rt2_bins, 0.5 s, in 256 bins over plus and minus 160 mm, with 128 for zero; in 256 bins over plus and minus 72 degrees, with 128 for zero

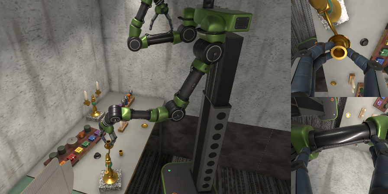R 269 -208 1615, 0 0 -100, 100 0 0, 126, tips 0 -75 146, 12 74 147, -12 74 147. L 637 278 1042, -1 1 -100, 89 -46 -1, 20, tips 0 20 145, 12 -19 146, -12 -17 146. Base. Camera 464 1181 1854, -5 -87 -49, -100 6 -1

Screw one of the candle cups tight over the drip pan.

0 128 128 128 128 128 128 0 128 128 128 128 128 128 128 128 128 128 127 128 129 128 25 244 128 133 130 128 124 129 128 126 129 128 128 128
